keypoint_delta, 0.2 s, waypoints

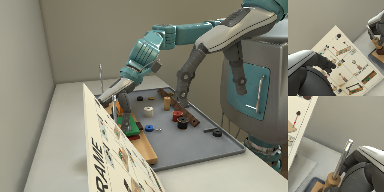R -75 279 464, 11 91 -39, -96 0 -28, 9, tips 15 29 124, 15 63 125, 7 44 63. L 117 128 336, 0 100 0, 96 0 28, 96, tips 15 12 123, 21 -106 124, 4 -106 125. Base. Camera 384, 0 37 93, 100 1 0

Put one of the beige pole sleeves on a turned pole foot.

R500507500491500497509500503t501512497i502488497m500500500 L500500500 B500500500
